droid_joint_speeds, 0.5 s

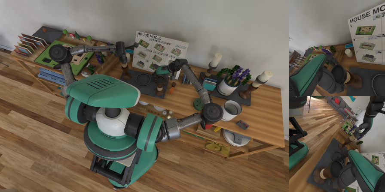R joints 120 58 -98 105 128 -69 -49, 472 -130 965, 0 -1 -100, -4 100 -1, 64, tips 15 7 125, 24 86 126, 7 86 126, -10 39 64, -21 39 58. L joints 144 42 -114 112 84 -94 105, 522 176 1015, 1 -1 -100, -74 -68 0, 64, tips 15 -7 124, 23 -86 126, 6 -86 126, -10 -41 65, -22 -39 58. Torso joints 170. Base. Camera -127 -265 1815, 45 20 -87, 37 -93 -2

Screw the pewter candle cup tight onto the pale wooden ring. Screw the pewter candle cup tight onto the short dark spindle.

[-0.02, -0.03, 0.02, -0.04, 0.03, -0.05, -0.10, 0.33, 0.000, 0.000, 0.000, 0.000, 0.000, 0.000, 0.000, 0.000, 0.000, 0.000, 0.000, 0.000, 0.000, 0.000, 0.000, -0.02, -0.03, 0.01, -0.03, 0.02, -0.05, 0.06, 0.34, 0.001, -0.003, 0.002, 0.000, 0.000, 0.000, 0.000, 0.000, 0.000, 0.000, 0.002, 0.002, 0.002, 0.000, 0.003, 0.000, 0.000, 0.000, 0.000]
